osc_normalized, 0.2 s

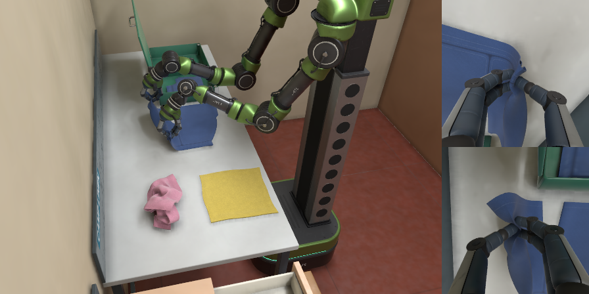R 655 -271 914, 13 -31 -94, -98 -15 -8, 0, tips 0 -5 141, 12 7 144, -12 7 144. L 609 -48 864, 12 0 -99, 97 21 12, 0, tips 0 7 141, 12 -9 144, -12 -8 144. Base. Camera 723 1332 1953, -19 -74 -65, -97 24 1

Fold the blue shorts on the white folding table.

[-0.134, 0.006, 0.061, 0.002, -0.034, 0.011, 0.99, 0.000, 0.000, 0.000, 0.000, 0.000, 0.000, 0.000, 0.000, 0.000, -0.069, -0.002, 0.032, 0.000, -0.040, 0.000, 1.00, 0.000, 0.000, 0.000, 0.000, 0.000, 0.000, 0.000, 0.000, 0.000, 0.000, 0.000, 0.000]
